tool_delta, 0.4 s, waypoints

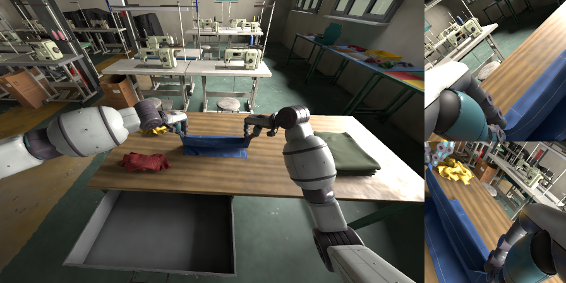R 186 500 540, -11 98 14, -58 -18 80, 0, tips 20 49 153, 30 60 154, 8 60 154. L -153 499 565, 8 98 17, -43 18 -89, 0, tips 21 -46 154, 31 -63 155, 8 -59 153. Base. Head 0 45. Camera 1470, 0 71 71, 100 0 0

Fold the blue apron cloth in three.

R523466530506500499500t506537482i498476488m499488493 L515540529494499500500t505460482i497526487m499508495 B500500500
